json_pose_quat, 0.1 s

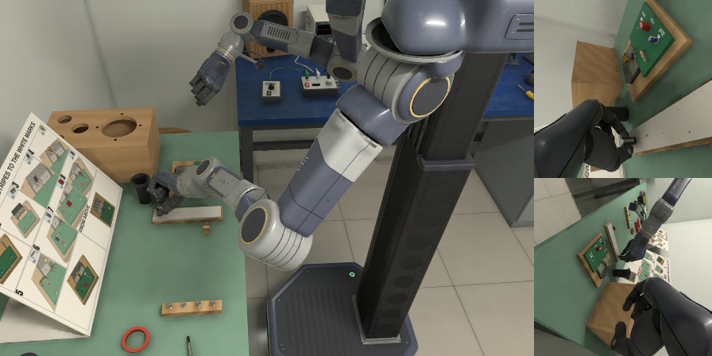R 440 -329 147, 68 -5 -73, 7 100 0, 9, tips 18 30 107, 18 64 108, 7 43 74, -10 40 66, -22 39 60. L 528 -18 35, 59 19 -78, -35 93 -3, 1, tips 15 -35 124, 17 -57 125, 6 -44 70, -10 -40 62, -21 -39 55. Base. Camera 309 741 855, -5 -72 -69, -100 6 1
{"right": {"position": [0.440, -0.329, 0.147], "rotation": [0.366, 0.034, 0.930, -0.013], "gripper": 0.009, "thumb": [0.018, 0.030, 0.107], "index": [0.018, 0.064, 0.108], "middle": [0.007, 0.043, 0.074], "ring": [-0.010, 0.040, 0.066], "little": [-0.022, 0.039, 0.060]}, "left": {"position": [0.528, -0.018, 0.035], "rotation": [0.325, -0.175, 0.928, 0.044], "gripper": 0.001, "thumb": [0.015, -0.035, 0.124], "index": [0.017, -0.057, 0.125], "middle": [0.006, -0.044, 0.070], "ring": [-0.010, -0.040, 0.062], "little": [-0.021, -0.039, 0.055]}, "base": [0.000, 0.000, 0.000]}

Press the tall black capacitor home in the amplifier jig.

{"right": {"middle": [0.007, 0.044, 0.073], "ring": [-0.010, 0.040, 0.065], "little": [-0.021, 0.039, 0.060]}, "left": {"gripper": 0.000, "thumb": [0.017, -0.050, 0.118], "index": [0.019, -0.042, 0.119], "middle": [0.006, -0.044, 0.067], "ring": [-0.010, -0.040, 0.059], "little": [-0.021, -0.039, 0.053]}}
